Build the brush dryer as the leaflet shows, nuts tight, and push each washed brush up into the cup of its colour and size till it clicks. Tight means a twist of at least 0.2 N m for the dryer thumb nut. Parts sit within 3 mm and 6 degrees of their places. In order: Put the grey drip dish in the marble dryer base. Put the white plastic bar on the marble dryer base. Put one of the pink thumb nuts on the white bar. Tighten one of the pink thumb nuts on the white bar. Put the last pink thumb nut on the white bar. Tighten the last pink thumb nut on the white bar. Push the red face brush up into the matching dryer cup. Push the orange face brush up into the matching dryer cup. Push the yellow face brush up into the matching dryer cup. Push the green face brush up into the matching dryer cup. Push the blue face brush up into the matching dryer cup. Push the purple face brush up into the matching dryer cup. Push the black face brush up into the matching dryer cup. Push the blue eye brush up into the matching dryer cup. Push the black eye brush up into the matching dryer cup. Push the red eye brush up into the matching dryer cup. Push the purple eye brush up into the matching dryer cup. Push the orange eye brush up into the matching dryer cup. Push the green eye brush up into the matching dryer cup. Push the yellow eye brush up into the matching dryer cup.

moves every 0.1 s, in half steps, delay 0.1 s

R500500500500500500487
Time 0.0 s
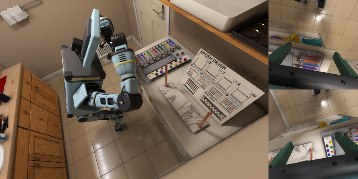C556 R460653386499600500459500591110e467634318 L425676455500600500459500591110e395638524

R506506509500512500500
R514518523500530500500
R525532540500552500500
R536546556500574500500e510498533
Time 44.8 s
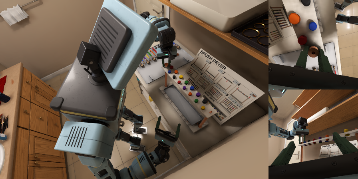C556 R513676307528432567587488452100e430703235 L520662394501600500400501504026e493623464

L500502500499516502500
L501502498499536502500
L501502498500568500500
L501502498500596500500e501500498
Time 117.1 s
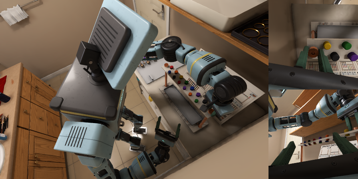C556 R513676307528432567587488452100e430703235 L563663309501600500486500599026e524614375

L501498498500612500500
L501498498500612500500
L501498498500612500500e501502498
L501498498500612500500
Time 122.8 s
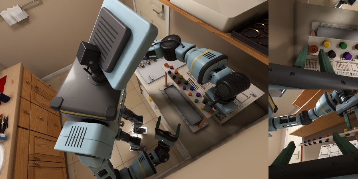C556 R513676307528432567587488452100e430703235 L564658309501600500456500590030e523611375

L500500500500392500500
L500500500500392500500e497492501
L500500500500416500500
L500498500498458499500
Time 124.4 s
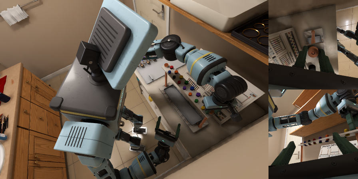C556 R513676307528432567587488452100e430703235 L564663309500600500400500497030e523612375

hold
hold
L500500500500506500500
L500500500498542499500
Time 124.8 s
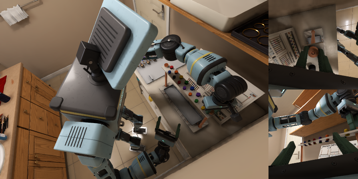C556 R513676307528432567587488452100e430703235 L563663309500600500400500498026e523612375

L500500500498582499500e502502504
L500500500500600500500
L500500500500604500500
L500500500500606500500e500502500
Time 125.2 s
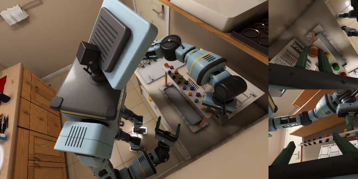C556 R513676307528432567587488452100e430703235 L563663309501600500416501554026e524612375

L500500500500604500500
L500500500500604500500
L501500498500606500500
L501498498500606500500e499500497
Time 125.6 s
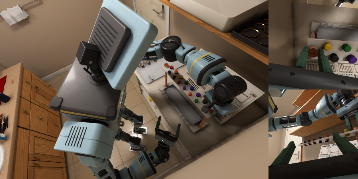C556 R513676307528432567587488452100e430703235 L563663309500600500478500598026e524614375

L501498498500604500500
L501498498500604500500
L501498498500604500500
L501498498498606499500e502502501
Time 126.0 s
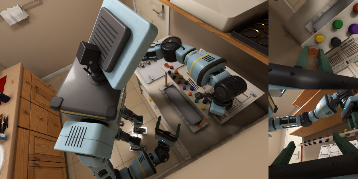C556 R513676307528432567587488452100e430703235 L563663309500600500554500584026e524615375

L501498498498604499500
L501498498500604500500
L501498498500606500500e499500497
L501498498500604500500
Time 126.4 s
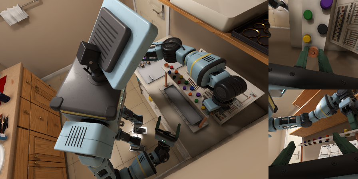C556 R513676307528432567587488452100e430703235 L563663310500600500598500522026e524616375

L501498498498604499500
L501498498498604499500e502500501
L499498497500604500500
L499498497500606500500
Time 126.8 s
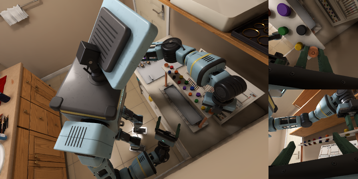C556 R513676307528432567587488452100e430703235 L564663309501600500585499447026e524616376

L501498498500606500500
L500498500500604500500e500498500
L501498498500606500500
L501498498500606500500
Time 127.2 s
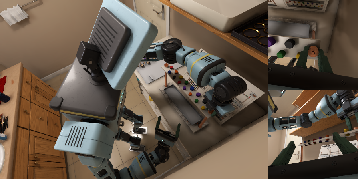C556 R513676307528432567587488452100e430703235 L563663309501600500524500403025e524617375

L501498498500600500500
L500500500500564500500e501496503
L498500499
hold
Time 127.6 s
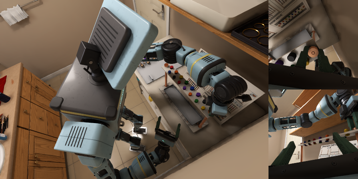C556 R513676307528432567587488452100e430703235 L564663309501600500468500405025e524617375

hold
L498500499500502500514
L498500499500502500505
hold
hold
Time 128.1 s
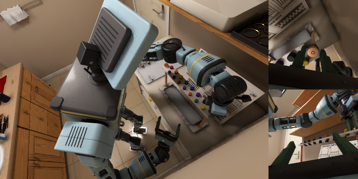C556 R513676307528432567587488452100e430703235 L563663309501600500467500406035e525617375

L502496501
L502474501
L500452500
L498442499
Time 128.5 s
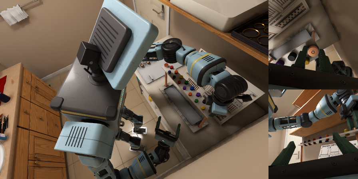C556 R513676307528432567587488452100e430703235 L564660309501600500467500406030e524616375

L500448500
L500468500
hold
hold
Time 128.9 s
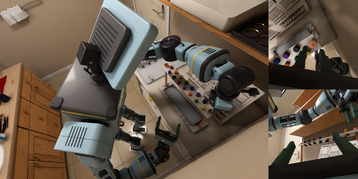C556 R513676307528432567587488452100e430703235 L563650309501600500467500406030e523611373

L502500501
B499501500
B493504495
B483509486
B471515476
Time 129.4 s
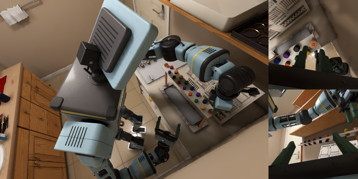C556 R512676307528432567587489452100e428703235 L563650309501600500466500406030e522611373

B461521468
B453526462
B448530458
B446531455
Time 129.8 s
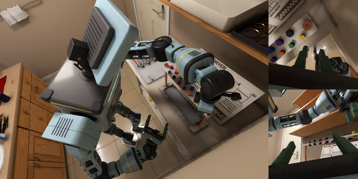C556 R495676310534431564582488444100e405703246 L545650308501600500458500409030e511611375

B447531455
B451528459
B456525464
B465519471
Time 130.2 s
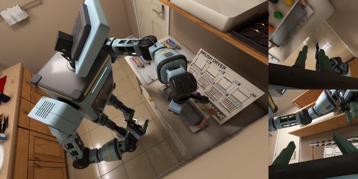C556 R470676318542432559574488434100e373703267 L520650310501600500446500416030e495611381

B476513480
B488507490
hold
hold
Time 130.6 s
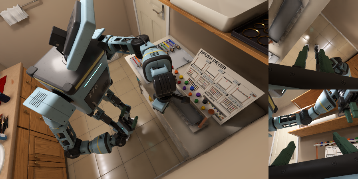C556 R458676324546432557570488429100e358703278 L508650312501600499441500419030e488611384

hold
hold
hold
hold
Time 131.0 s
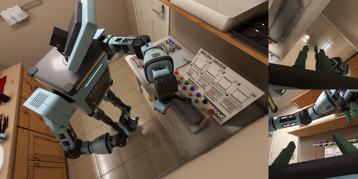C556 R459676323546432556570488429100e359703278 L509650311501600500441500419030e488611384

hold
R501500496 L501500502500498500492
R505498481501500504500 L500500523499492498500
R512496462501500511500 L500502549497486495500
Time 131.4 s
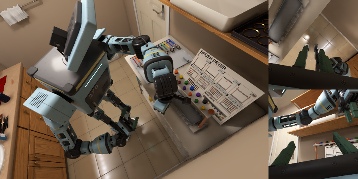C556 R459676323546432556570488429100e359703278 L509650311501600500442500419029e488611384

R522492438502500517500 L502504579496476493500
R530490415504502524500 L501506599496470491500
R535488398505502528500 L501506614496464491500e536498623
R535490391507502529500 L499506622499462489500e524498628
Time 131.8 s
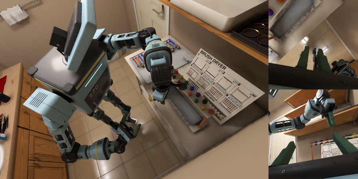C556 R463675310554436555570498429100e358699271 L509651327507600497455500410022e497612403

R535488389507504529500 L500506626499460487500e513496623
R535488389509506527500 L500508628502460486500
R536488394509506527500 L499508630504460486500
R533490399508506525500e506456454 L499508630504458486500
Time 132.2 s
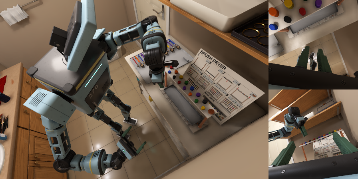C556 R470672286568447550567517428100e357690259 L509653353517599499483502401022e501611430

R525492422508504519500 L499508632506458485500
R516496448505504514500 L499510632508460486500e472496600
R508498475502502507500 L497510631510460484500e463482594
R503498490 L496510633512458485500e458486588
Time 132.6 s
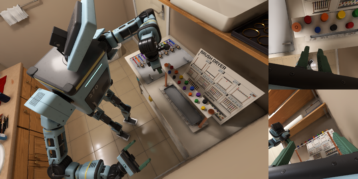C556 R475671269577455545561531427100e358683251 L510655381527596508514505401022e498612453

L494512633514458485500e455492585
L492512632516458486500e452496581
L490516634518456488500e450500574
L490518632517456490500
